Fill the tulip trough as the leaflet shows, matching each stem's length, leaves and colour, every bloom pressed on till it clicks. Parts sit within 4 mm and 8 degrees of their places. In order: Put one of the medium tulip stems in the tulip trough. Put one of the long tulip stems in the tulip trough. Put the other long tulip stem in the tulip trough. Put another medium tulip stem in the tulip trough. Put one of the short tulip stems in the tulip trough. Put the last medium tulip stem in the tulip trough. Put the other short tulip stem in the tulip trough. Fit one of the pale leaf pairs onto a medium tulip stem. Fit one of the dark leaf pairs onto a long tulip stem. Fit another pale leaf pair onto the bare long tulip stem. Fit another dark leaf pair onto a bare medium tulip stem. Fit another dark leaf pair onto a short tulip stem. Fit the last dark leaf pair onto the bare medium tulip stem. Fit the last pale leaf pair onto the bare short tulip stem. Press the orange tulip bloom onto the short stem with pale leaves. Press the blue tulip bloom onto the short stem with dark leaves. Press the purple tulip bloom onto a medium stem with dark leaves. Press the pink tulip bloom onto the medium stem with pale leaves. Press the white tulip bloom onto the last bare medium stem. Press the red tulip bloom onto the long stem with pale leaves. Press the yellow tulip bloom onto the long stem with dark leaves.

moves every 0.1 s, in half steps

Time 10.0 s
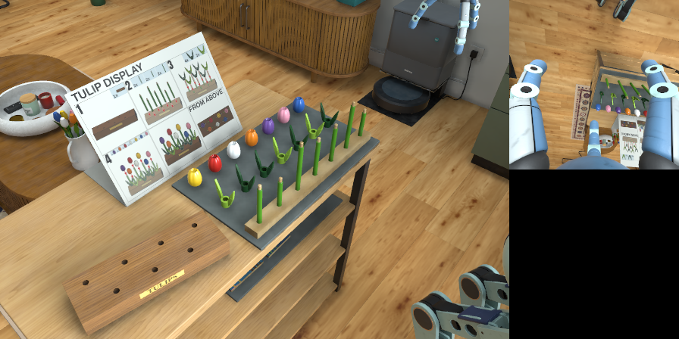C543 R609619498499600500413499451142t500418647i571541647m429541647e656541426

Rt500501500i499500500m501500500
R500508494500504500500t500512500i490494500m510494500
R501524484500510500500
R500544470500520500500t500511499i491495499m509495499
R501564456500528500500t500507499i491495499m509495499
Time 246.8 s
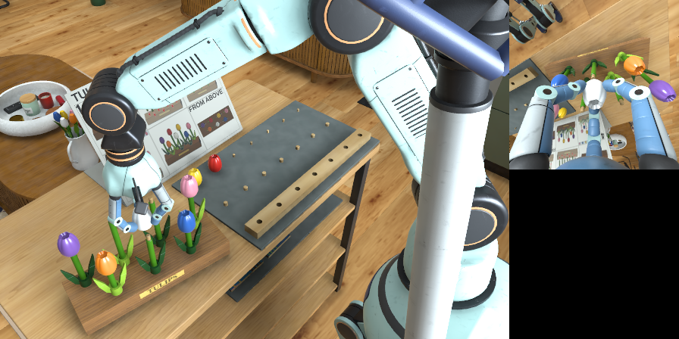C543 R446654384500600500401500514028t500479646i519511646m481511646e525555385

hold
hold
hold
hold
R500516502
R500530504498502500500
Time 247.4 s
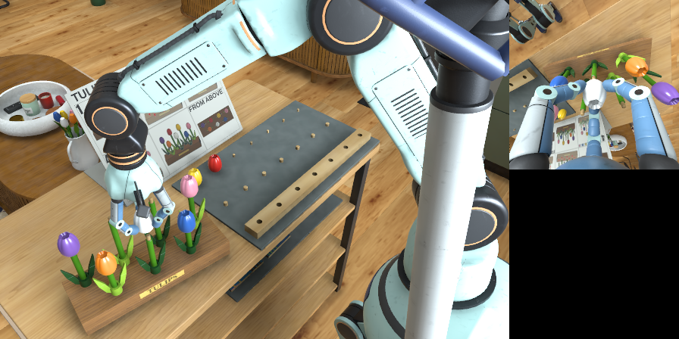C543 R446656384500600500401500515028t500479646i519511646m481511646e525556385

R500532502
R502528500
R500524498
R498520500
R498512500
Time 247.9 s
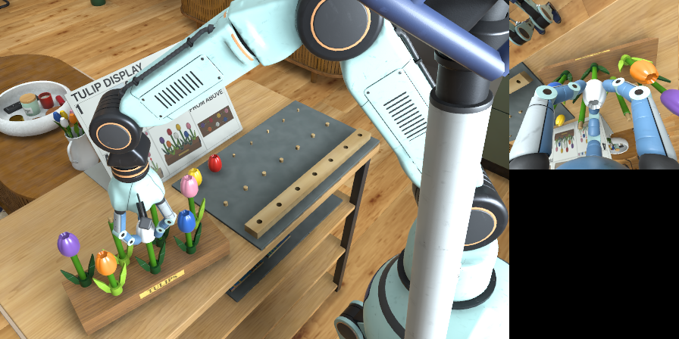C543 R446663384499600499401500515028t500479646i519511646m481511646e522558385

hold
hold
R500512500m532483479
R500518500
R500524500
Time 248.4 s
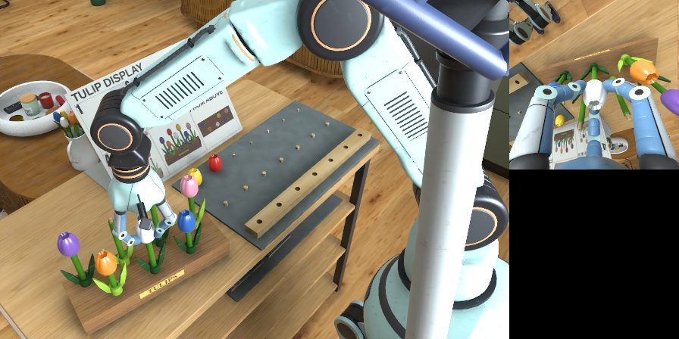C543 R446663384499600499401499515028t500479646i519512646m481511646e522558385

R500530500m532481478
hold
hold
R502518498
R502506498
R500490500
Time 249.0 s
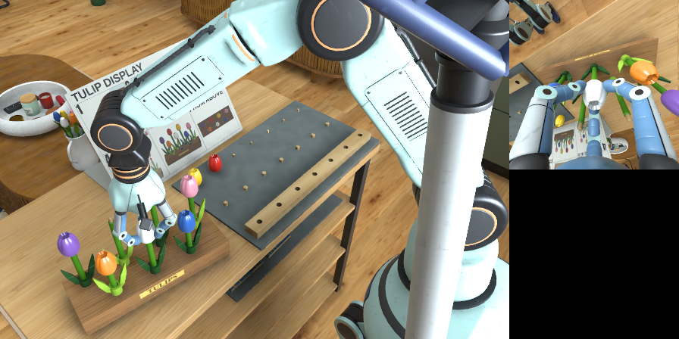C543 R446663384499600499401499515028t500479646i519512646m481511645e522558385

R500474500
R500468500
R500476500
R500488500500500498500
hold
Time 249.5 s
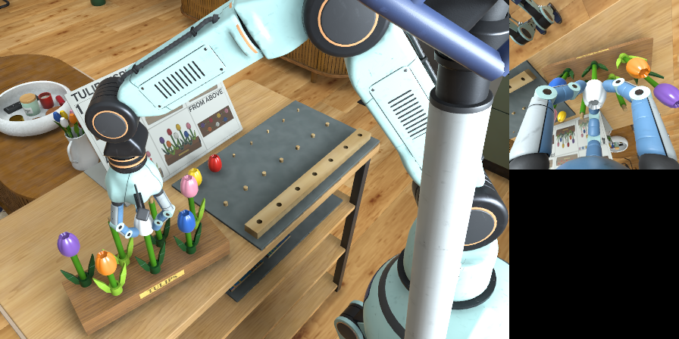C543 R446657384500600499401500515028t500479646i519512646m481511646e524557385

hold
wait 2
R500510500
R500522500
R500528500
R502526500t500520490i475485485m525486485
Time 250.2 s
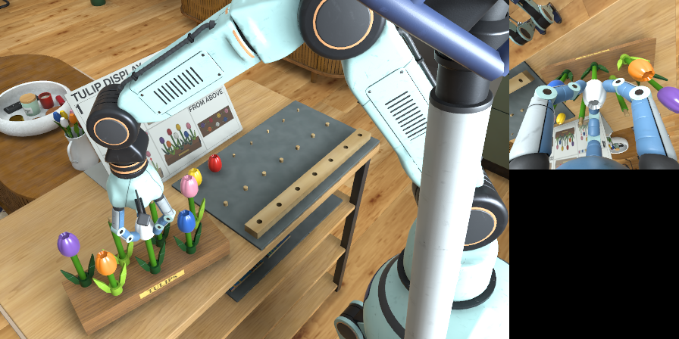C543 R446661384500600499401500515028t500479646i519512646m481511646e522558385

R502516500t500507497i491494496m509495496
Rt500499500i501500500m499500500
Rt500497500i502501500m497501500
Rt500495500i504502500m496502500
Rt500494500i505503500m495503500
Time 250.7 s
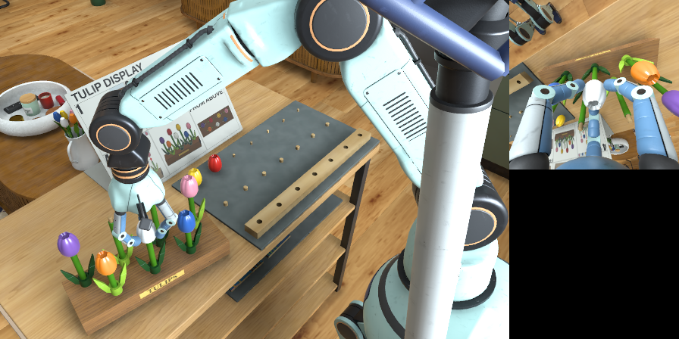C543 R446663384500600499401500515033t500476646i522513646m478512646e522558385

hold
hold
hold
hold
R500482500t500497500i503501500m497502500
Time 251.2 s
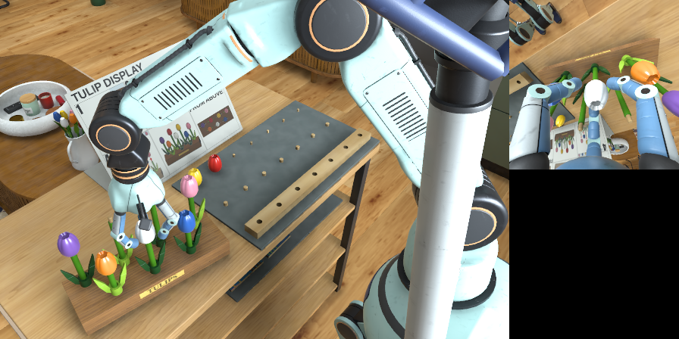C543 R446663384500600499401500515044t500470646i526515646m474515646e522558385

R500460500
R502438504i502501500
R505426516502498500500
R511436543502492500500
R520462567500484500500
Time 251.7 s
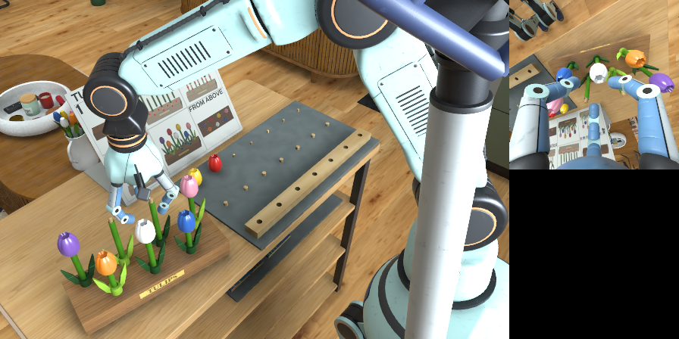C543 R447648388500600500401500512049t500468646i528516646m471516646e528554386

R523490586500478500500
R526510598500476500500
R528520600500476498500
R528522600502474498500
R528524600502474500500
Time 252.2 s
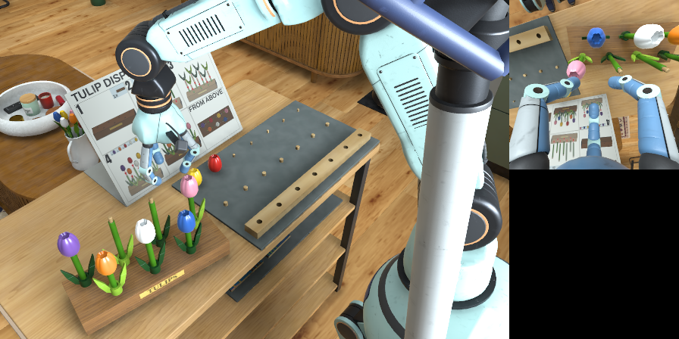C543 R454649414500600499401500490049t500468646i528516646m471516646e532553394

R528522600502476500500
R528522600502476500500
R528522600502474500500
R528522598502474498500
R528522598502476500500
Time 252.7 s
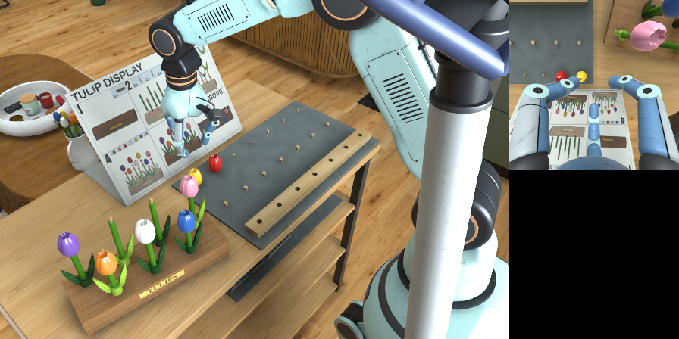C543 R461655439499600500405499468049t500468646i528516646m471516646e531557404

R528524600502476500500
R526526600502476500500
R524538590502478500500
R523554578502480500500
R515574553502488500500
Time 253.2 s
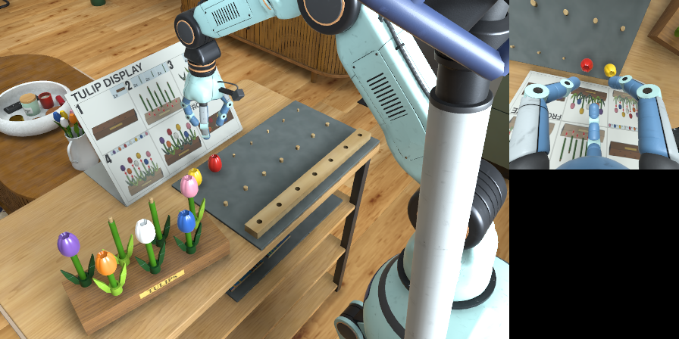C543 R468666468499600500416499446050t500468646i528516646m471516646e528566417

R506588526
R501588508
R500574502
R500548500
R500526500
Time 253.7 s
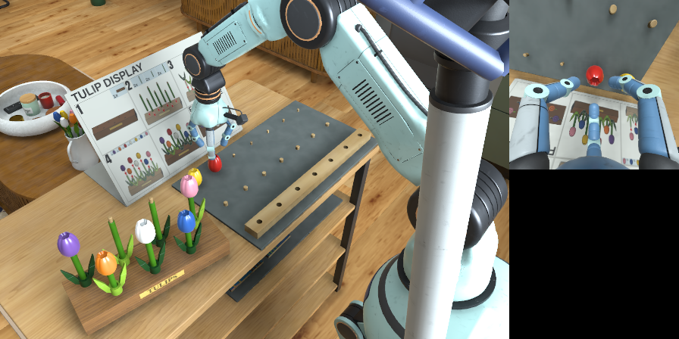C543 R469686471499600500416500445050t500468646i528516646m471516646e523575423

R500510500
hold
hold
hold
hold
R502512498t500502500i497498499m503499500
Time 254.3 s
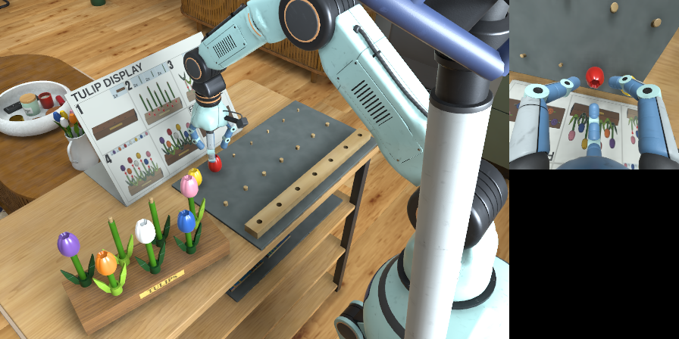C543 R469687471499600501416500445049t500468646i528516646m471516646e523575424

R502526496t500508498i488493496m511494497
R502540496t500503499i495497499m504498499
R502548496t500509497i488493496m512493496
R502542498t500500501i500500501m500500501
R500530500t500506499i493496498m508496498
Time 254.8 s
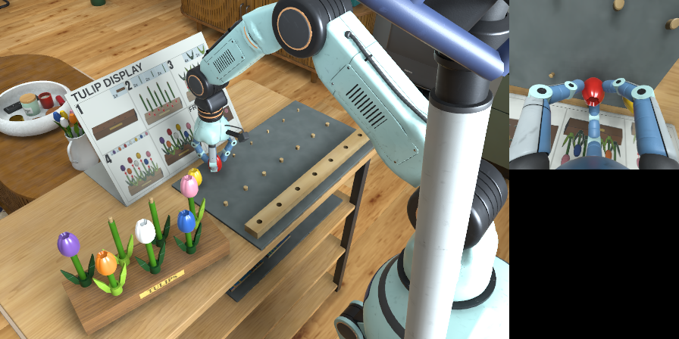C543 R469698470499600500416500445032t500474645i520511644m479512645e520579426

R500516500t500495503i507504503m494503503
Ri507504503m494503503
Rt500495502i508505503m492504503
Rt500504500i498499501m502499501
Rt500506500i495497500m505497500
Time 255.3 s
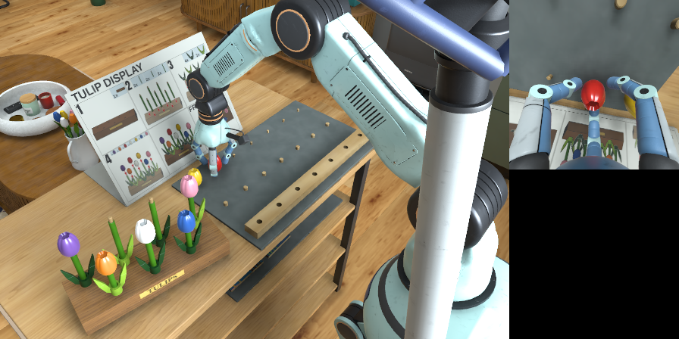C543 R469699470499600501416500445040t500473647i525514647m475514648e520581426

Rm506496499
Rt500506500i494497499m506497499
Rt500501499i494497499m506497499
Rt500502499i498499499m503499499
Rt500512495i486492493m515491493
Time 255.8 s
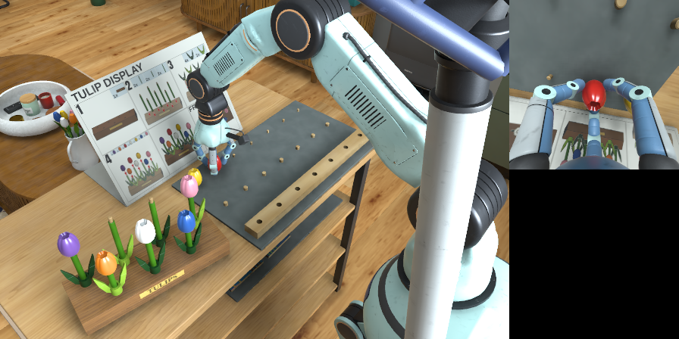C543 R469699470499600501416500445032t500476647i521512647m479512647e520580426

Rt500523489i474485484m526485483
Rt500529484i466481476m534480475
Rm533481476
Rt500527485
Ri468481477
hold
R500498500
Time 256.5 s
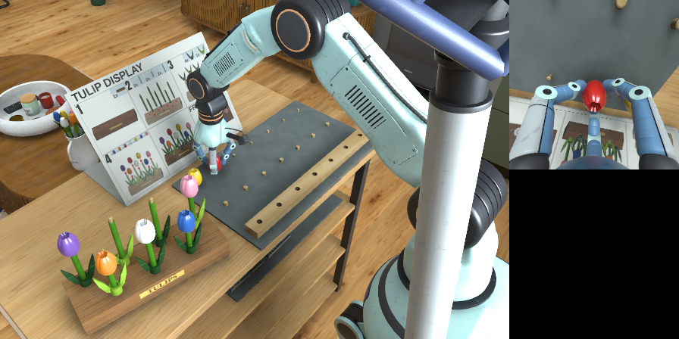C543 R469699470499600501416500445028t500478646i519511646m481511646e520581426

R500484500
R498468498
R493448486
R484434471
R473434448500502498500
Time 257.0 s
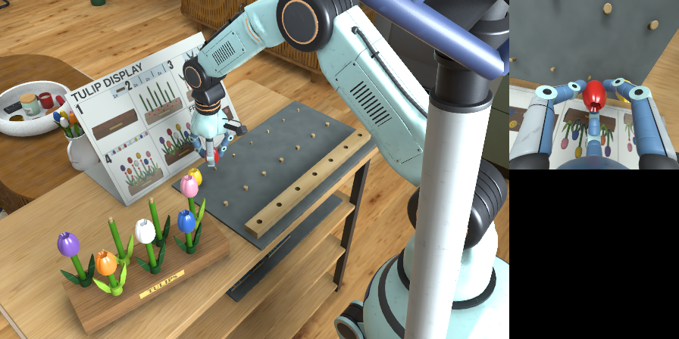C543 R468688467499600501416500446028t500478646i519511646m481511646e522574422

R464440430500506498500
R457446419498506500500
R457454415498506500500
R457456415500506500500
R457454415500506500500
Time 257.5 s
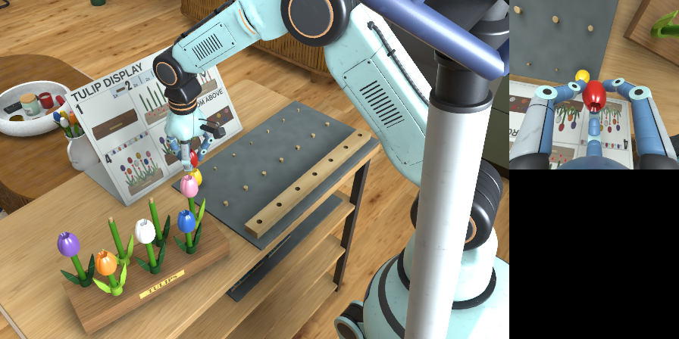C543 R458675448500600501413500450028t500478646i519511646m481511646e522566409

R457454415498506500500
R457456415498506500500
R457456417498506500500
R455456417498506500500
R455456415500506500500
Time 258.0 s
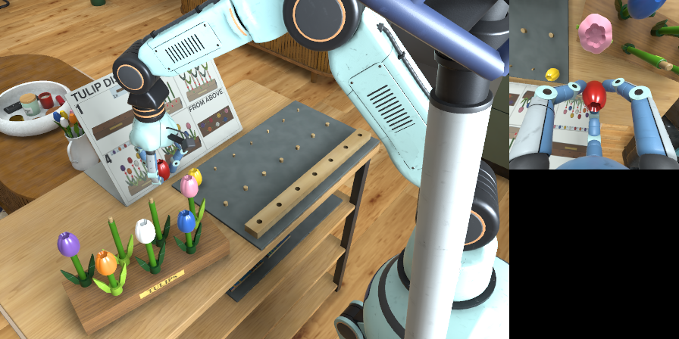C543 R445661422500600501410500456028t500478646i519511646m481511646e521562399

R457456415500506500500
R457456415498506502500
R457456417498506502500
R459460421498504500500
R461464425498504500500m532480477
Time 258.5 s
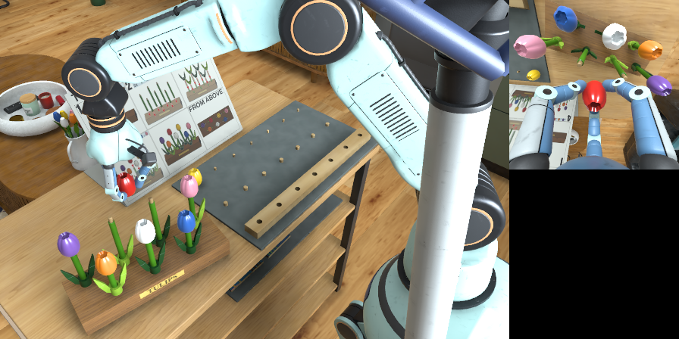C543 R434649399500600501408500460028t500478646i519511646m481511646e517562389

R470476440500504500500
R480490461
R489500477
R495506492
R498506498
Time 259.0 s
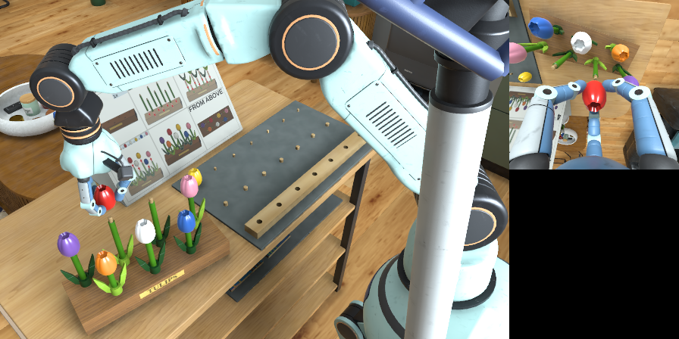C543 R429646388500600501407500462028t500478646i519511646m481511646e514565385

hold
hold
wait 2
R500516498498502500500
R498532498
R498534500
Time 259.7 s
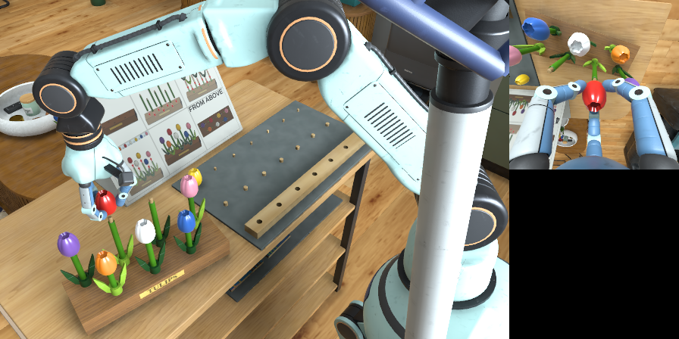C543 R429649388500600500407500463028t500478646i519511646m481511646e513566386

R500530500500500502500
R502526498
R502520498
R500512500
hold
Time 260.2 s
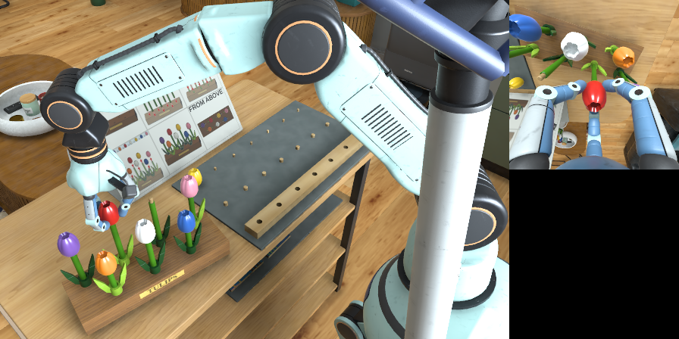C543 R429656388499600500407499463028t500478646i519511646m481511646e512566386

hold
R500512500
R500520500
R500526500
R500530500
R500530498
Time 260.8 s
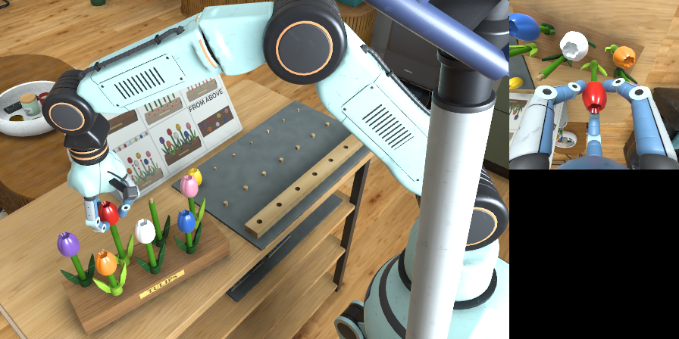C543 R429657388498600500407498463027t500479645i519512646m481511646e512567386

R500528498
R500518500
R500506500
R500490500500500498500
R500476500
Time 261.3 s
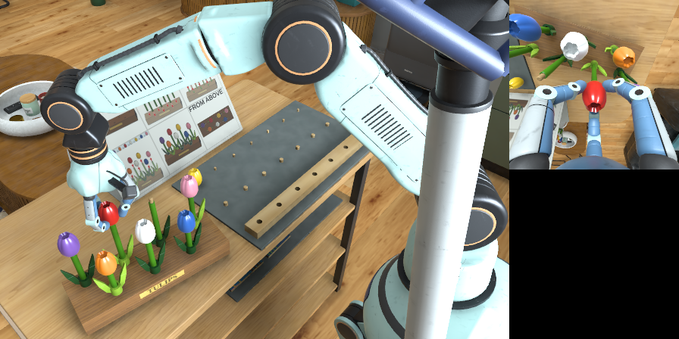C543 R429656388499600500407499463028t500479646i519511646m481511646e512566386

R500470500
R500474500
R500486500
hold
hold
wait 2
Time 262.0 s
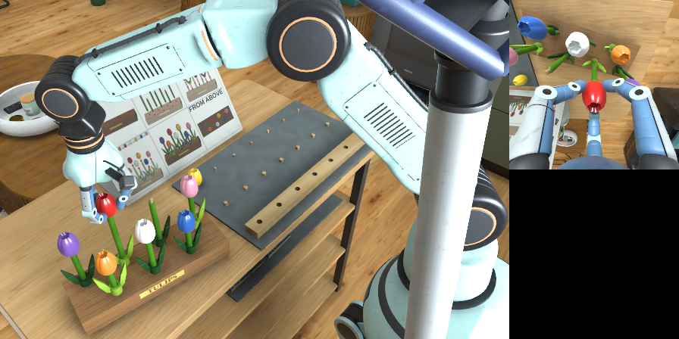C543 R429651388499600500407499463028t500479646i519511646m481511646e513565385

R500512500
R500522500
R500526500
R502524500502500500500t500521490i475485484m526485484
R502516500t500507497i491495496m510495496
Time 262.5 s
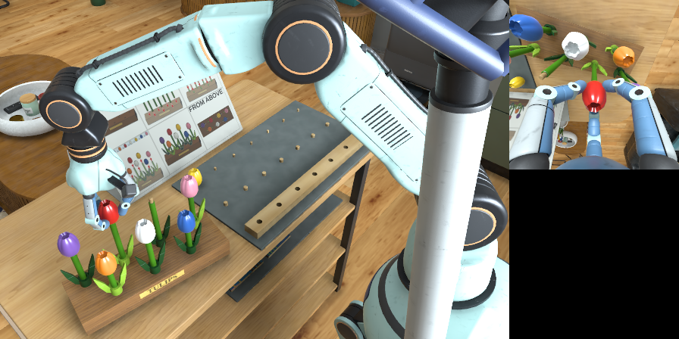C543 R429656388499600501407499463028t500478646i519511646m481511646e512566386

Rt500499500i501500500m499500500
Rt500497500i502501500m497501500
Rt500495500i504502500m496502500
Rt500494500i505503500m495503500
Rt500495500i505503500m495503500
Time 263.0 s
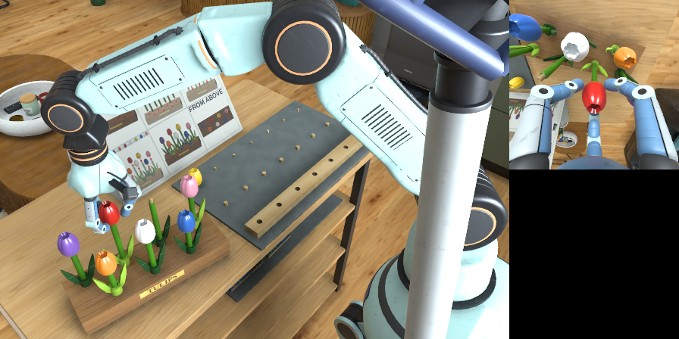C543 R429657388499600501407500463038t500473646i523514646m477513646e512566385

Ri503502500m497502500
hold
hold
hold
R500480500t500497500i502501500m498501500
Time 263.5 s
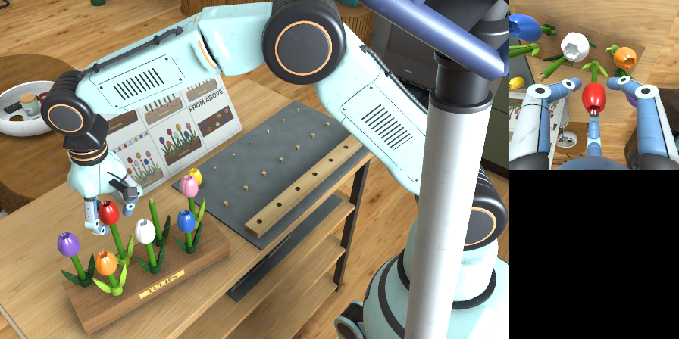C543 R429657388499600501407500463044t500470646i526515646m474515646e512566385

R500458500
R500434502i502501500
R501420508
R512440529500498498500
R521470553500496498500
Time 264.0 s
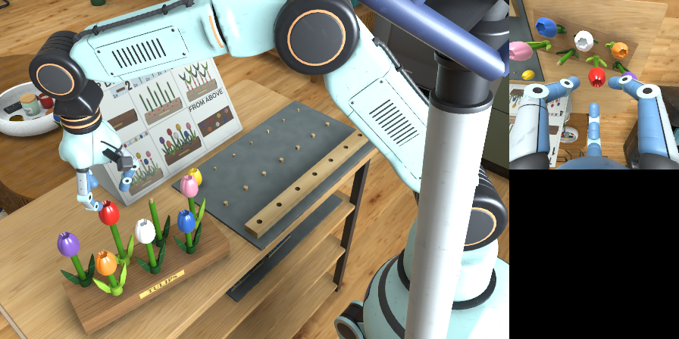C543 R430641391499600501407500462049t500467646i528517646m472516647e516563386

R527512572498494500500
R533542582498494500500
R537556587500494498500
R537560585500492498500
R537560585500492500500
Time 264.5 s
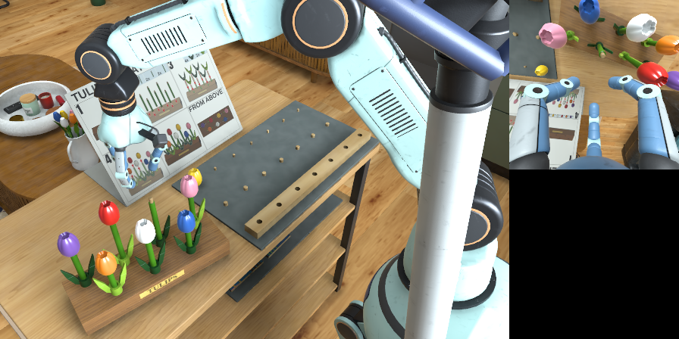C543 R439651413500600500410500457049t500467646i528517646m472516647e520562395

R537560587502494500500
R535560584502494500500
R535560582500494500500
R535560584500494500500
R537560587502492500500
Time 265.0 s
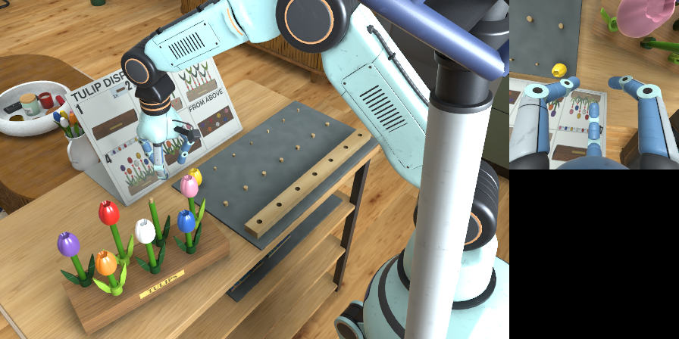C543 R447666434500600499412500452049t500467646i528517646m472516647e519566405

R535560584502492500500
R533562578500494498500
R528562566500496498500
R521556551502498500500
R512540529
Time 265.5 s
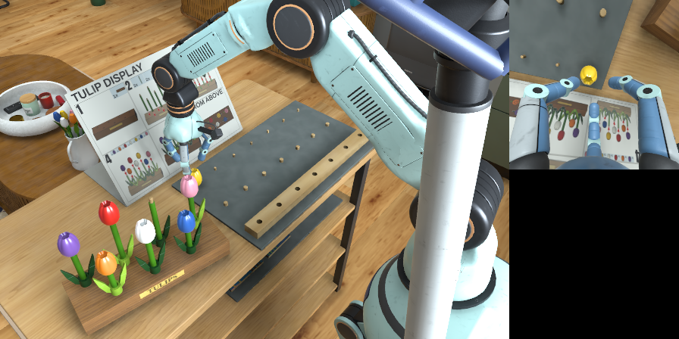C543 R456684456501600499415500447049t500467646i528517646m472516647e517575417

R505522510
R502510500
R500504500500500500500
hold
R500500500
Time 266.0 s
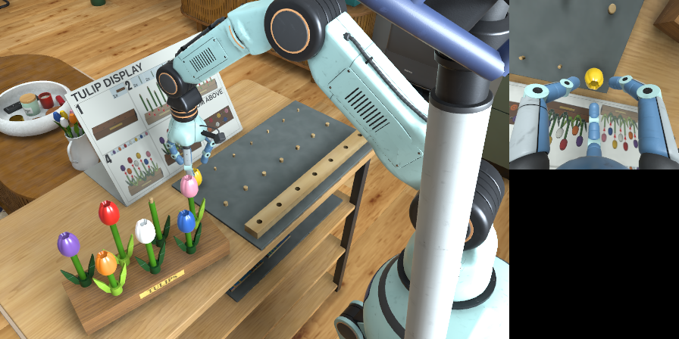C543 R457688457500600500415500447049t500467646i528517646m472516647e517577418

hold
hold
R502512498t500499500
R502524498t500504499i494496498m507496498
R502538500t500502500i499499500m501499500
R502546500t500506499i492495498m508495498
